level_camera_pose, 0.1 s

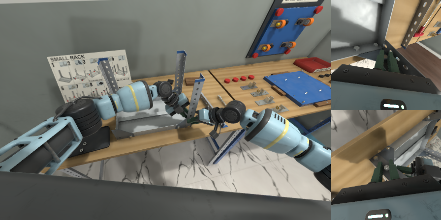R 130 500 361, -59 74 31, -80 -57 -17, 18. L 118 496 394, 65 76 -11, 76 -63 18, 12. Base. Head 5 49. Camera 575, 0 75 66, 100 0 0
R533625340441574531420443483018 L530624349565576489576437518012 B500500500 E500500

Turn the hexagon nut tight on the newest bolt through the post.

R532625340474589538404481480027 L529624349565575489576437518000
